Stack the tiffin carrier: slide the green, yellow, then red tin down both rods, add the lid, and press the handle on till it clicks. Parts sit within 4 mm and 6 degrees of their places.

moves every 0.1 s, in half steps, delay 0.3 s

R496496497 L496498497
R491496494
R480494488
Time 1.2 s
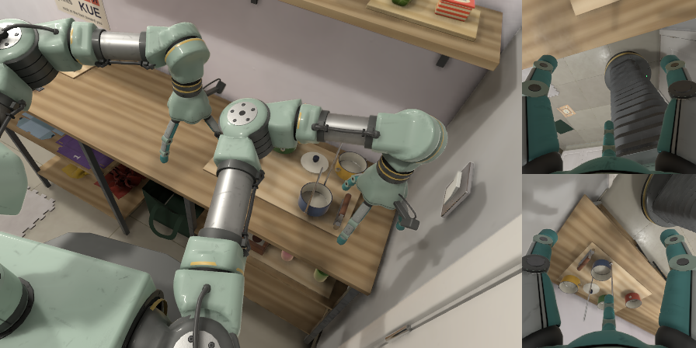C551 R570642346500600500403500523142t500418647i571541647m429541647e504599360 L472639391500600500597500477142t500582647i571459647m429459647e403584381

R458492473
R433490456
R414488442
R405488436
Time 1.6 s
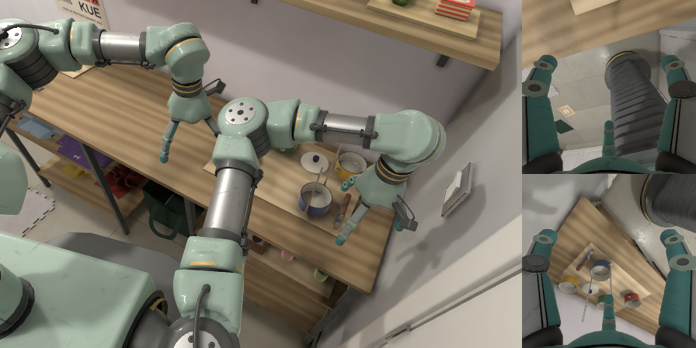C551 R567641344500600500403500523142t500418647i571541647m429541647e501599361 L472639391500600500597500477142t500582647i571459647m429459647e402584381

R415488444
R437492459
R462494476
hold
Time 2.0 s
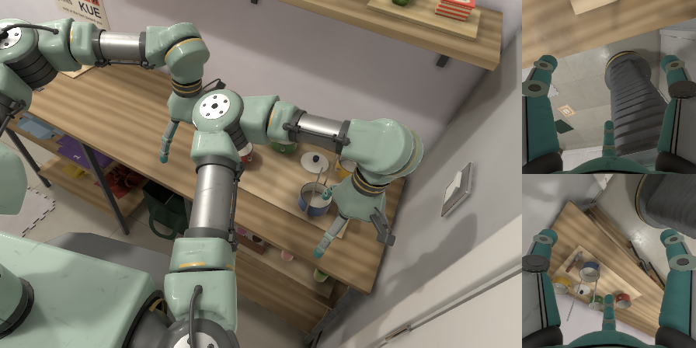C551 R553640335500600500403500523142t500418647i571541647m429541647e489595360 L472639391500600500597500477142t500582647i571459647m429459647e403584381

hold
R499498496500500500500
hold
hold
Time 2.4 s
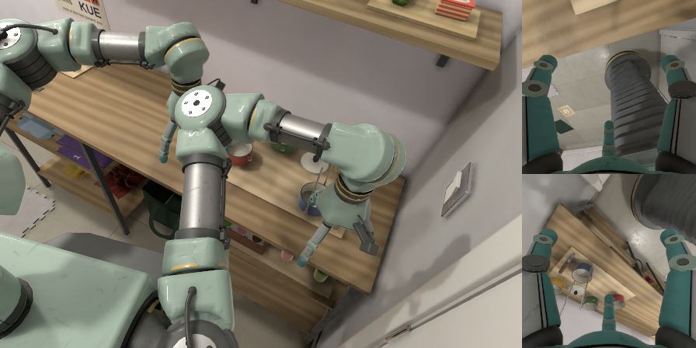C551 R548639332500600500403500523142t500418647i571541647m429541647e485594360 L472639391500600500597500477142t500582647i571459647m429459647e403584381

hold
hold
hold
R496494497
hold
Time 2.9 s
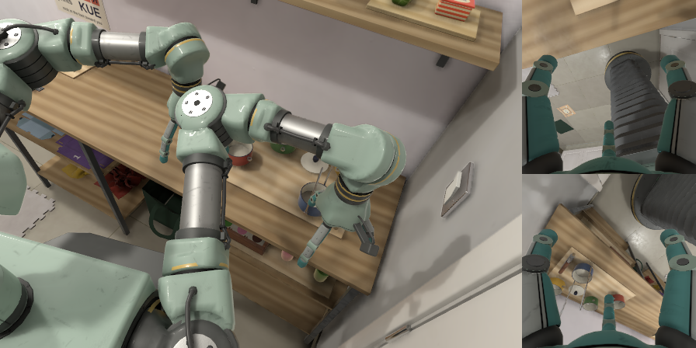C551 R548639332500600500403500523142t500418647i571541647m429541647e485594360 L472639391500600500597500477142t500582647i571459647m429459647e403584381

hold
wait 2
B503500504
B510501514
B520503528
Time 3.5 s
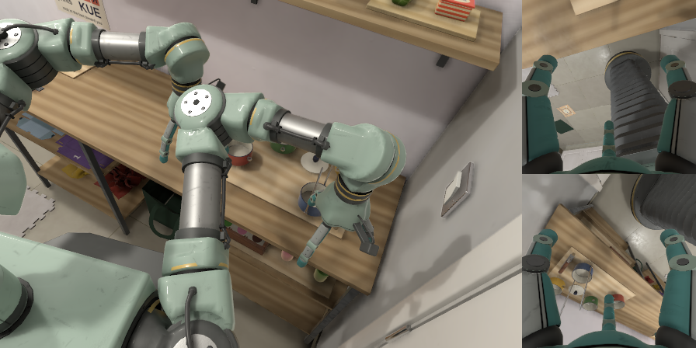C551 R548639332500600500403500523142t500418647i571541647m429541647e485593360 L472639391500600500597500477142t500582647i571459647m429459647e403584381

B530505541
B539506552
B545508561
B548509566
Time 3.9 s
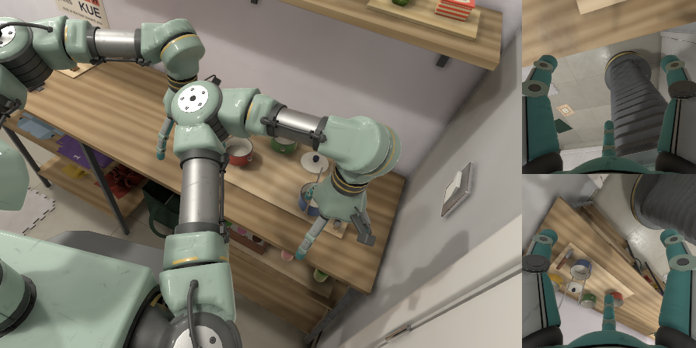C551 R546639338500600501402500520142t500418647i571541647m429541647e482594365 L468638394500600500598500480142t500582647i571459647m429459647e399584383

R497496493 B549509567
B547508564
B542507559
B535506550
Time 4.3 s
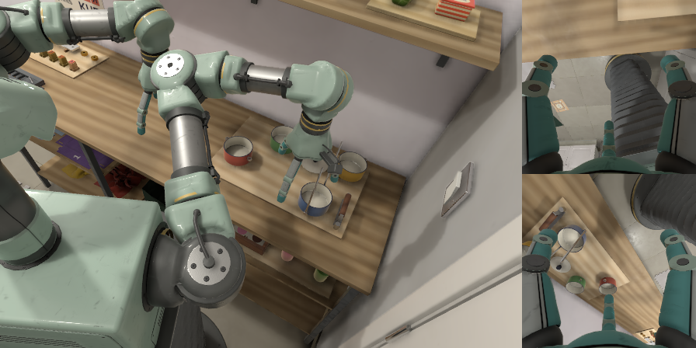C551 R532639381500600500400500500142t500418647i571541647m429541647e462594396 L445640421500600499600500500142t500582647i571459647m429459647e376584396

B528504538
B518503525
B508501511
hold
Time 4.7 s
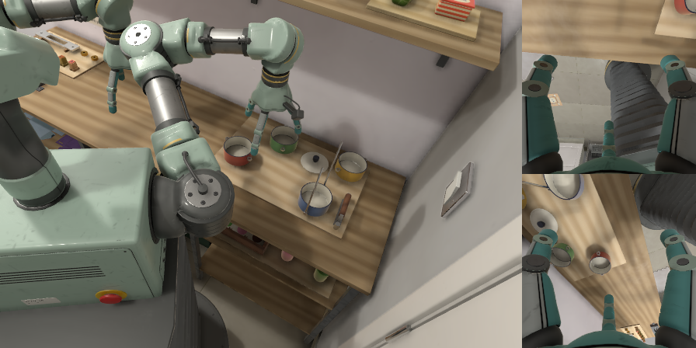C551 R514639411500600500401500484142t500418647i571541647m429541647e445593414 L422639437500600500599500516142t500582647i571459647m429459647e360584401

hold
hold
hold
hold
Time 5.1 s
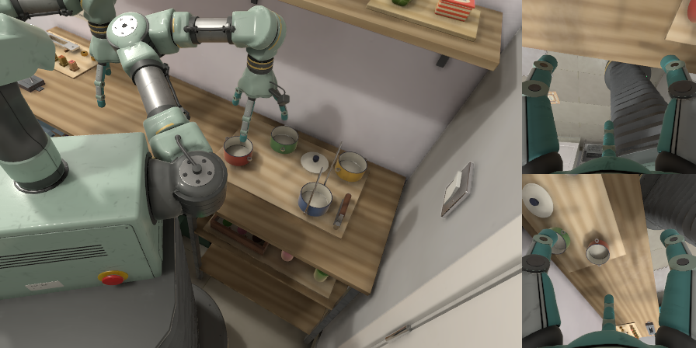C551 R510639416500600500402500481142t500418647i571541647m429541647e442593416 L417639438500600500598500519142t500582647i571459647m429459647e357583401

hold
hold
hold
hold
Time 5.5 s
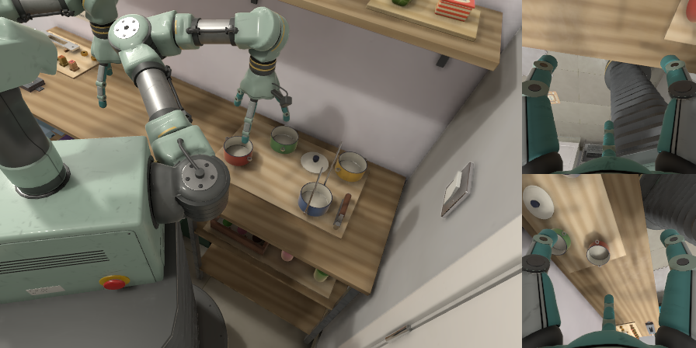C551 R510639416500600500402500481142t500418647i571541647m429541647e442594416 L417639439500600500598500519142t500582647i571459647m429459647e358584401

hold
hold
hold
R502506500500494500500t500508500i493496500m507496500 L488498498
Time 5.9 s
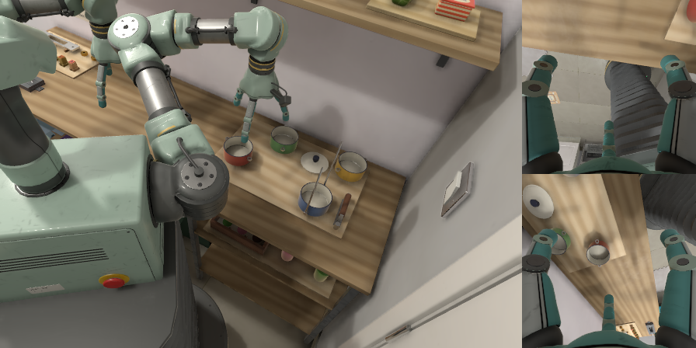C551 R510639416500600500402500481142t500418647i571541647m429541647e442593416 L417639439500600500598500518142t500582647i571459647m429459647e358584401

R505518503500486500500t500512500i490494500m510494500 L474498497
R510538510500472498500t500511500i490494500m510494500 L447496498
R515558517500458498500t500504500i501500500m499500500 L425498499
R523576529500446498500t500504502i492496502m508496502 L408498500
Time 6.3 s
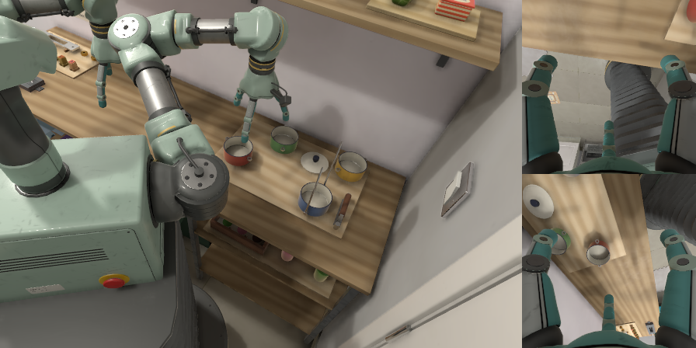C551 R511640416500600500402500480139t500422647i567539647m433539647e442594416 L417639439500600500598500519142t500582647i571459647m429459647e357584401

R529584536500436498500t500497500i498499500m502499500 L404498499
R535582548500432498500t500501499i498499499m502499499 L423498499
R539576559503430496500t500502498i500500498m500500498 L447498498
R546568568503430496500t500508501i492495501m508495501 L474498497
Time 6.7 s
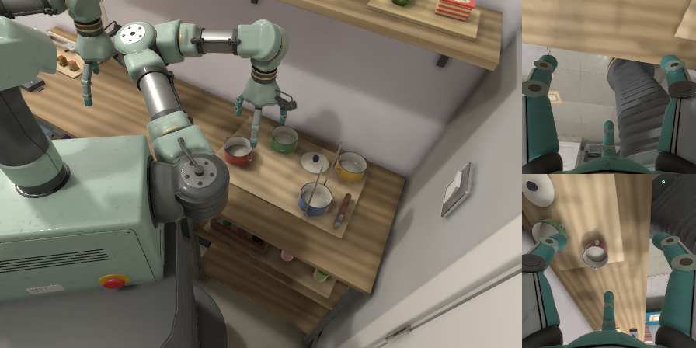C551 R514650420501600500410501456122t500431648i560535648m440535648e445602419 L404639439500600500598500518142t500582647i571459647m429459647e346584397

R548564575503430496500t500519502i476486501m524486501 L490496498
R549560579502430498500t500499500i501501500m499501500
R549558581502430498500t500495499
R549556581504430499500t500490498
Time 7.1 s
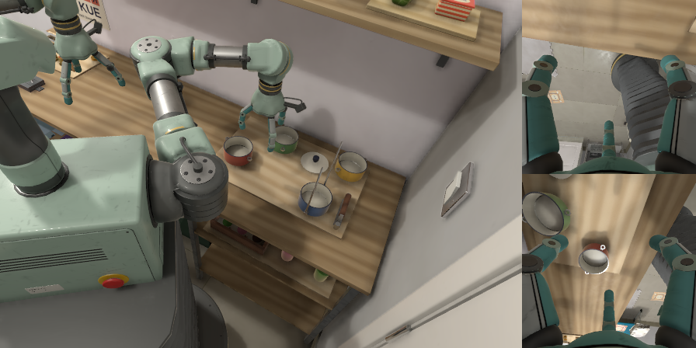C551 R519662429502600501432502427117t500433647i557533647m443533647e449608422 L395639439500600500598500518142t500582647i571459647m429459647e341584395

R549556581504430499500
R547556581504430499500
R548556579505432497500
R544552574504436499500
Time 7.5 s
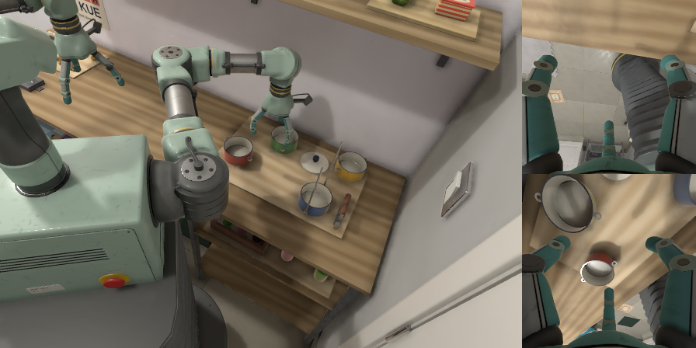C551 R529674445502600502473503404116t500433647i557533647m443533647e462616426 L395639440500600500598500518142t500582647i571459647m429459647e340583395

R538546565504444499500
R529532549504458499500
R518520530502472498500
R509506516502484498500
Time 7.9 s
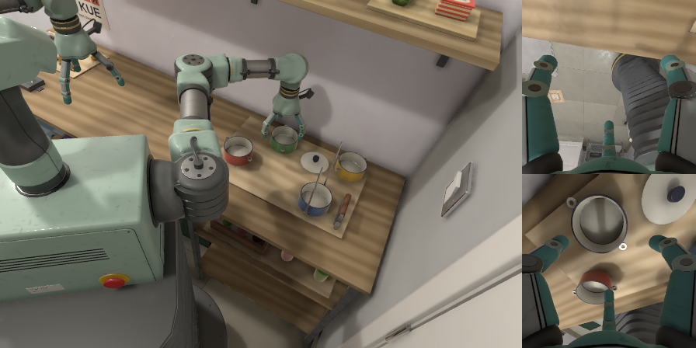C551 R537684458501600504512504401118t500433647i558534647m442534647e474621428 L395639440500600500598500519142t500582647i571459647m429459647e340583395

R503500505
hold
hold
hold
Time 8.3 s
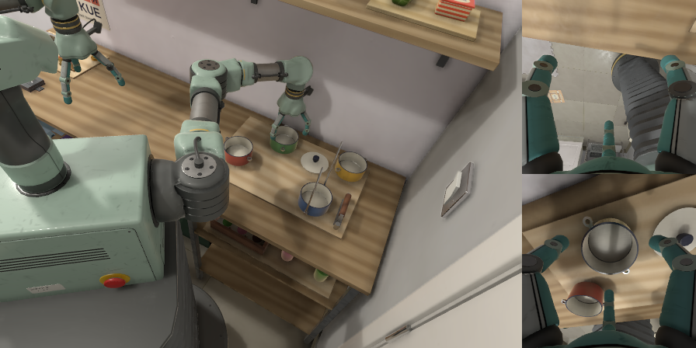C551 R541688464500600505529505404118t500433647i558534647m442534647e478623429 L395639440500600500598500519142t500582647i571459647m429459647e340583395

hold
L499496496
L497496495
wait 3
R498504498500498500500 L499498496
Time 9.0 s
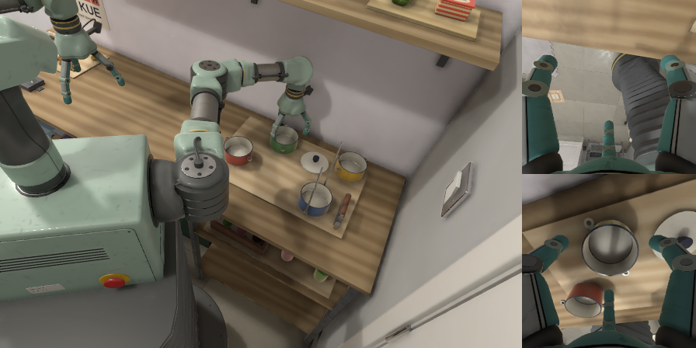C551 R541688464500600506529505404118t500433647i558534647m442534647e478623429 L395639440500600500598500518142t500582647i571459647m429459647e340583395

R497512495498494500500
R497528495496488499500
R497540495494484501500t500506500i497498500m503498500
R496550497
R498552498i497498500m503498500
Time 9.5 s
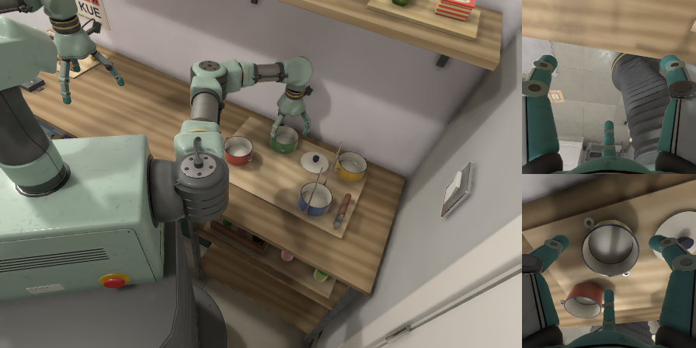C551 R541690464500600505531505405118t500433647i558534647m442534647e479624428 L395639439500600500598500519142t500582647i571459647m429459647e340583395

R499542496500498500500i497498500m503498500
R499530496i496498500m504498500
R498514498t500501500
Rt500499500m502499500
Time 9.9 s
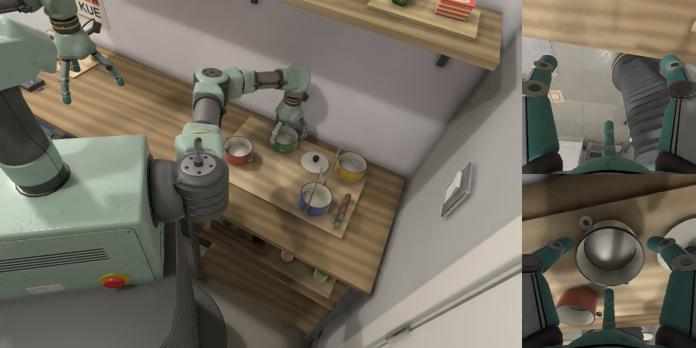C551 R541697464500600502537502407111t500438646i556532647m444532647e480629428 L395639439500600500598500519142t500582647i571459647m429459647e340583395

R498498498t500506500i491495500m509495500
Rt500503500i496498500m504498500
Rt500504500i496498500m504498500
Rt500501500i497498500m503498500
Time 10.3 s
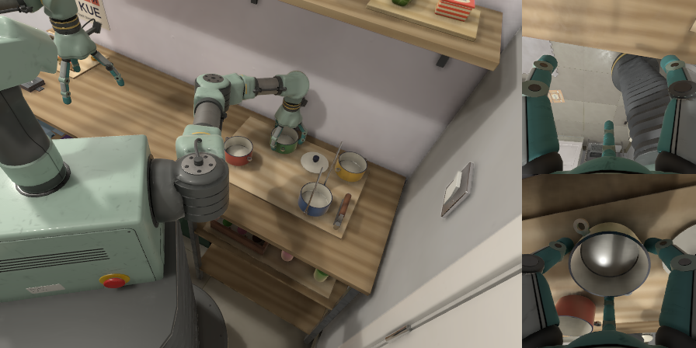C551 R541702464500600502537502407105t500439646i552531647m448531647e480632427 L395639439500600500598500519142t500582647i571459647m429459647e340583395

Rt500508500i488493499m512493499
Rt500514500i480488498m520488498
Rt500516499i479488497m521488497
R498494498
R498484498
R499470494
R498450481500502500500
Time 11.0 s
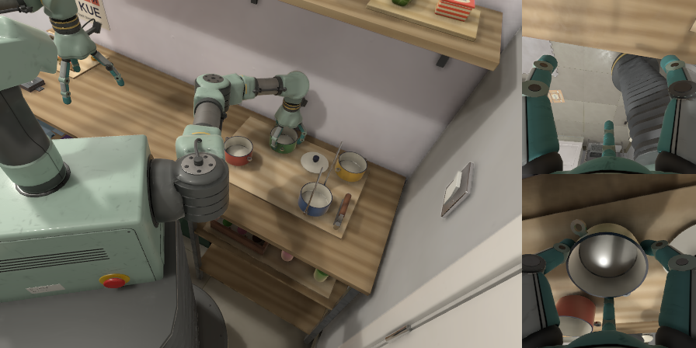C551 R541702464500600503537503407095t500442646i547527647m453527647e480632427 L395639439500600500598500519142t500582647i571459647m429459647e340583395

R495434462500506500500
R491422435500510498500
R487418410500512500500
R486416395500514500500
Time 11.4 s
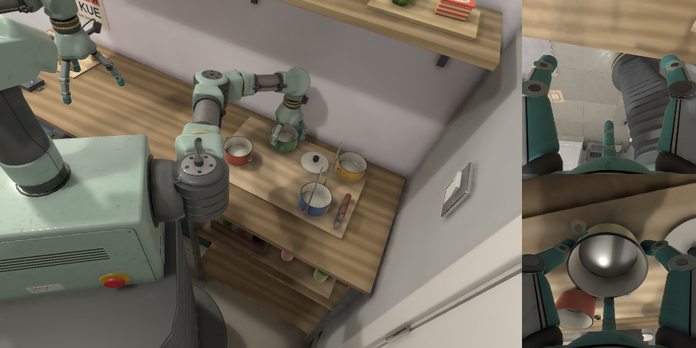C551 R540696462500600503536503407094t500443646i547527647m453527647e478627428 L395639439500600500598500519142t500582647i571459647m429459647e340583395

R487416391498516500500
R489416392498516500500
R489416392498516500500
R487416389498514502500
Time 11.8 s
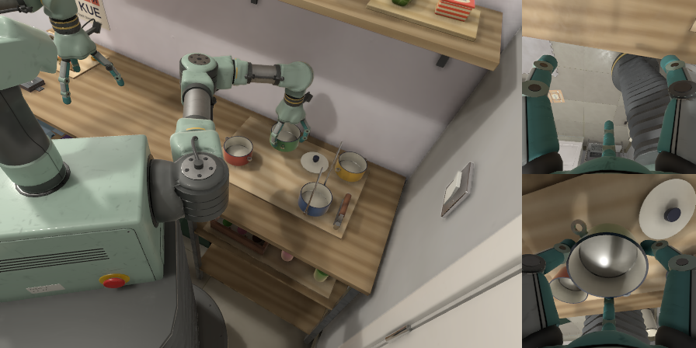C551 R538682446500600503529503404094t500443646i547527647m453527647e470616428 L395639439500600500598500519142t500582647i571459647m429459647e340583395

R485418389498514502500
R487416389498514500500
R490412394498516500500
R500402406500516500500
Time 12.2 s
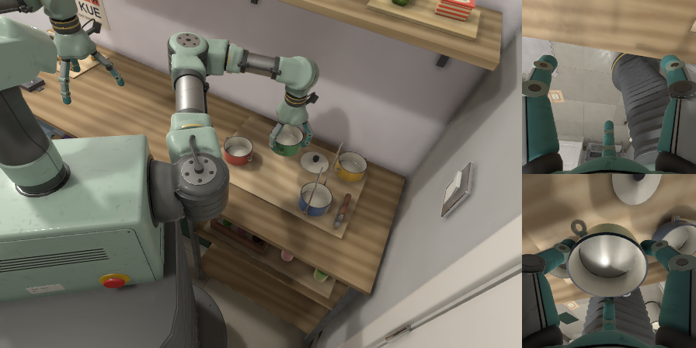C551 R536668428500600503520503402094t500443646i547527647m453527647e466602426 L395639439500600500598500518142t500582647i571459647m429459647e340583395

R511394423500516502500
R534390443500516500500
R553394458498518500500
R577416462498518500500i480487498m520488498
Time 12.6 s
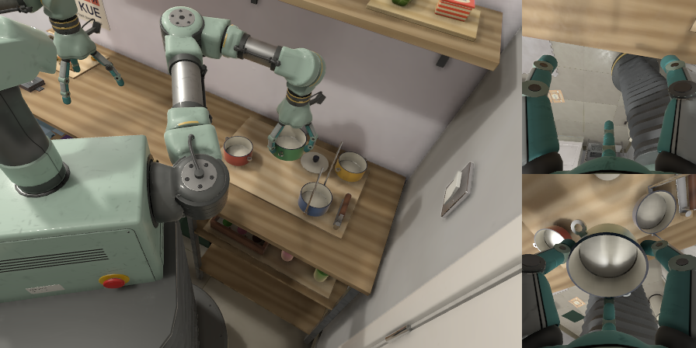C551 R535652412501600503511503401094t500443646i547527647m453527647e467586423 L395639439500600500598500519142t500582647i571459647m429459647e340583395

R595440464498516500500
R604470461500514500500
R599490463500514500500e604500500
R578502469500512500500
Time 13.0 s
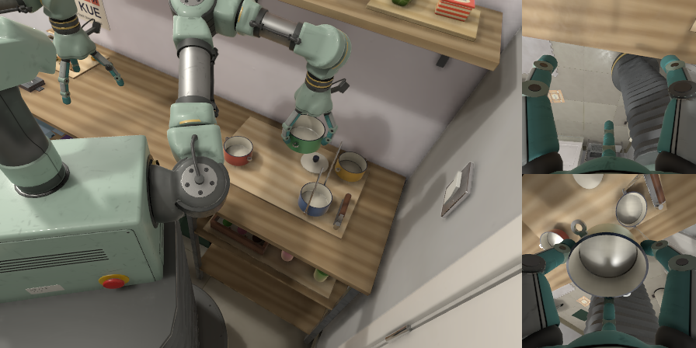C551 R544638406501600503502503400094t500443646i547527647m453527647e474575420 L395639439500600500598500518142t500582647i571459647m429459647e340583395

R551504478
R525500487
R507498493
hold
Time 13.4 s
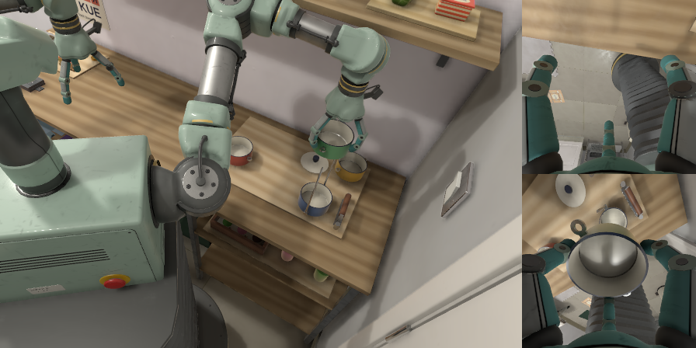C551 R561637400501600502494502400094t500442646i548527647m453527647e492572419 L395639439500600500598500519142t500582647i571459647m429459647e340583395

hold
hold
R501510496500502500500
R501524494
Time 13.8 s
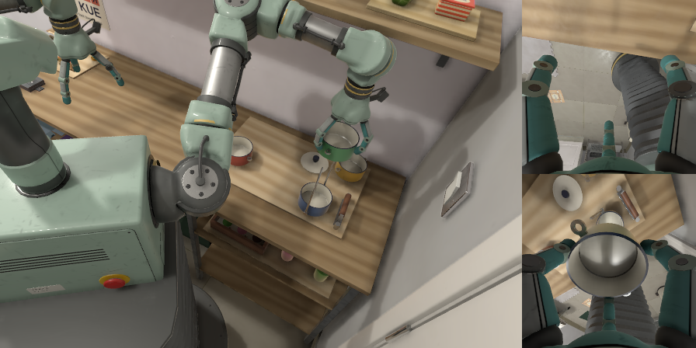C551 R563637399501600502493502400094t500442646i547527647m453527647e496573418 L395639439500600500598500519142t500582647i571459647m429459647e340583395

R501548494
R501562494502502500500
R499560496
R499548496
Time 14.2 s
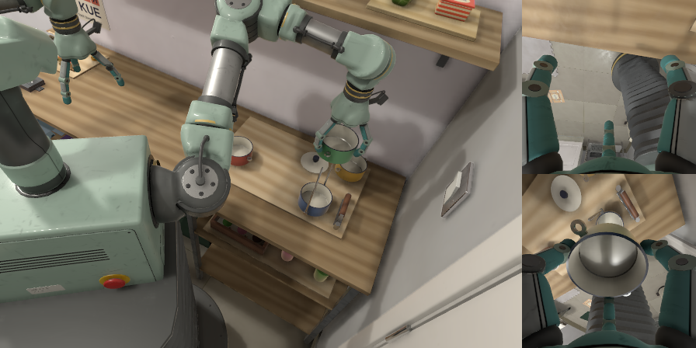C551 R563641399501600502492502400094t500442646i547527647m453527647e497576420 L395639439500600500598500518142t500582647i571459647m429459647e340583395

R499536496m519487497
R499534496
R496552497
R498574498
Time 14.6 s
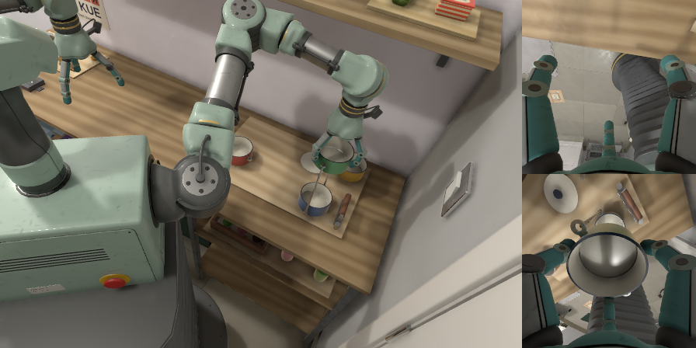C551 R563651399501600503492503400094t500442646i547527647m453527647e499582422 L395639439500600500598500519142t500582647i571459647m429459647e340583395

R498598498e507590524
R498612498
R498618498
R498616498
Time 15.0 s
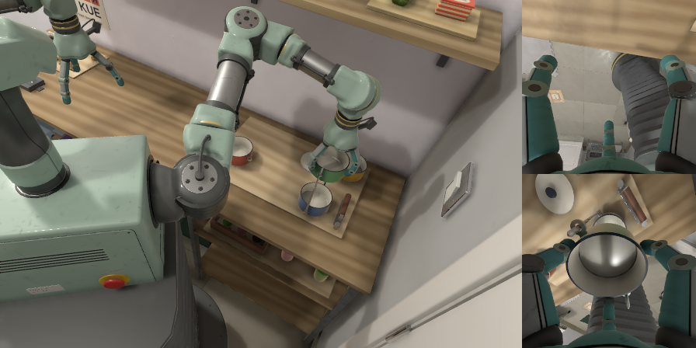C551 R563663399501600503492503400094t500442646i547527647m453526647e500591425 L395639439500600500598500519142t500582647i571459647m429459647e340583395

R499598496
R499576496
R499550496
R498532498
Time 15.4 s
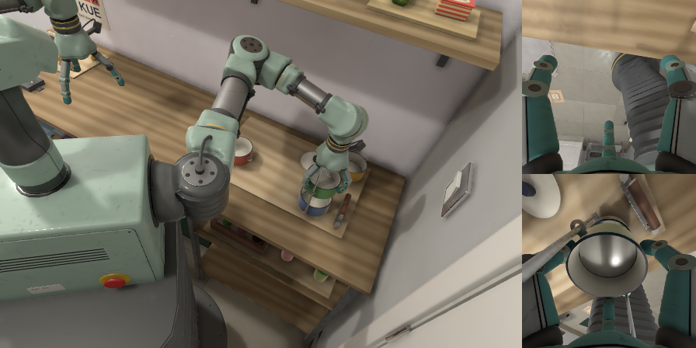C551 R563681399501600503492503400094t500442646i547527647m453526647e502605427 L395639439500600500598500518142t500582647i571459647m429459647e340583395

hold
hold
hold
Rt500512500i485491499m514491499
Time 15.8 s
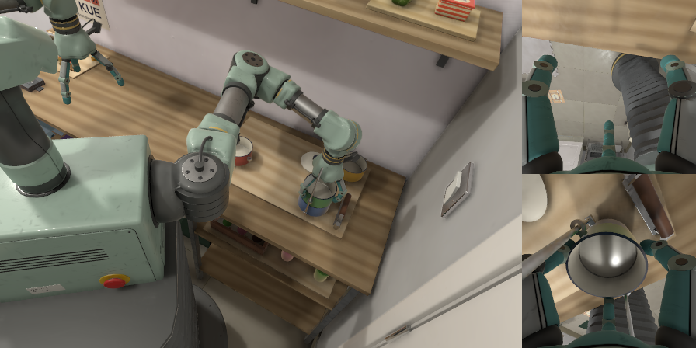C551 R563690398501600503492503400094t500442646i547527647m453526647e503614427 L395639439500600500598500519142t500582647i571459647m429459647e340583395

Rt500504500i495497500m505497500
R498496498t500499500i501500500m499500500
R498494498t500498500i502501500m498501500
R498484498t500497500i503502500m497502500
R498468498t500496500i503502500m497502500
R496438497t500491500i509506500m490506500
R496410497t500494500i508505500
R498386498m493504500
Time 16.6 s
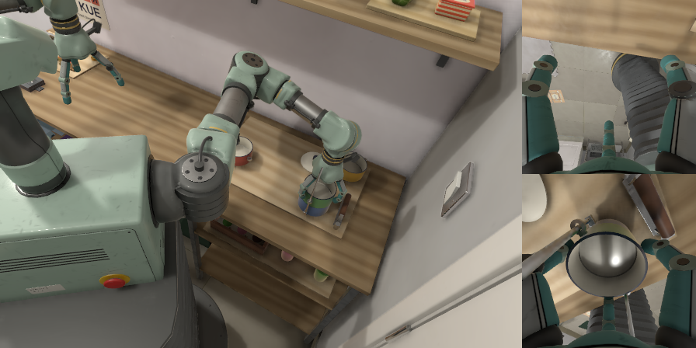C551 R563690399501600503492503400100t500439646i550528647m451528647e503615427 L395639439500600500598500519142t500582647i571459647m429459647e340583395

R498372498
R499368496
R498370498
R496388497
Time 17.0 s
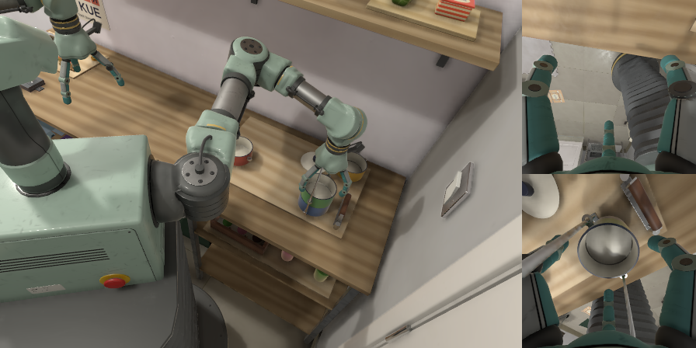C551 R563675399501600503492503400118t500432646i558533647m442533647e501599426 L395639439500600500598500519142t500582647i571459647m429459647e340583395

R492414500500502500500
R480460510500508500500
R471502523500512500500
R479536533500518500500
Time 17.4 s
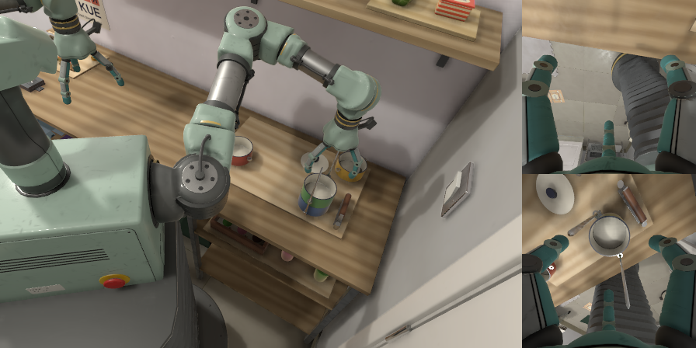C551 R563656399501600503492503400118t500432646i558533647m441533647e499586423 L395639439500600500598500519142t500582647i571459647m429459647e340583395

R500550539500520500500
R537554548500524500500e520586520
R568550560502526500500
R583538576502526498500
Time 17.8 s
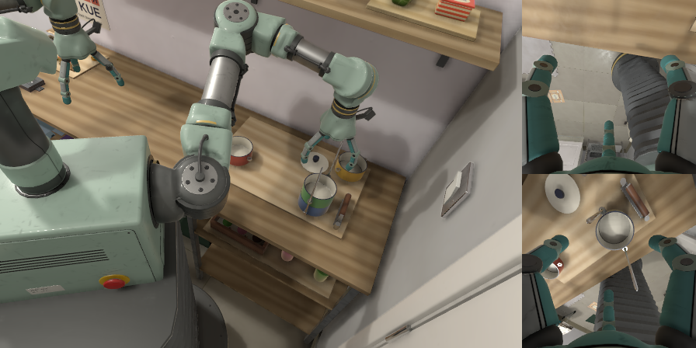C551 R560653402501600503486503401118t500432646i558533647m441533647e494586424 L395639439500600500598500518142t500582647i571459647m429459647e340583395

R582524590502524498500
R572514600502524498500
R561512602502522498500
R557524585503522496500
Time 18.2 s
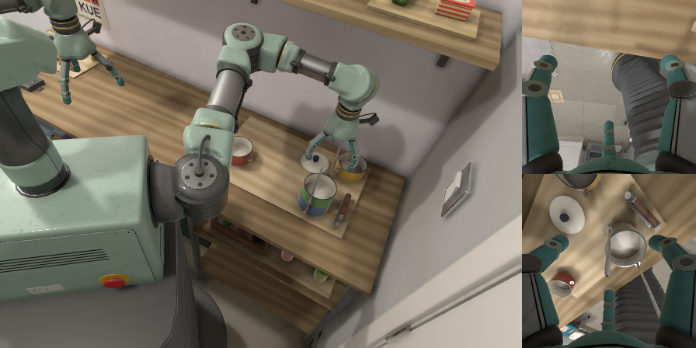C551 R569662412502600503471503404118t500432646i558533647m441533647e500599426 L395639439500600500598500519142t500582647i571459647m429459647e340583395

R555542564503522496500
R562568537502522498500
R567588522502524498500
R569594514502524498500
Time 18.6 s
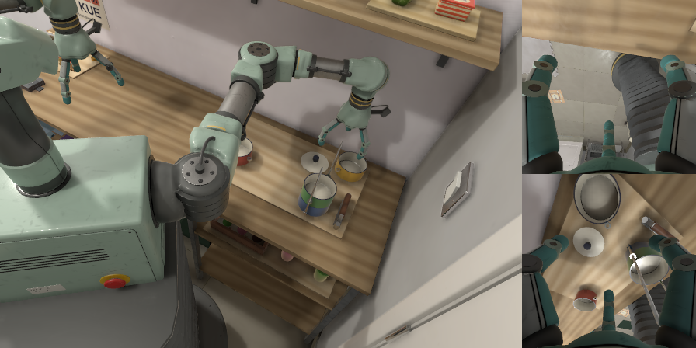C551 R582667430503600502457503410119t500432646i558533647m441533647e512611425 L395639439500600500598500519142t500582647i571459647m429459647e340583395

R561588512503522496500
R545566509502518498500
R529544506502512498500
R514520501
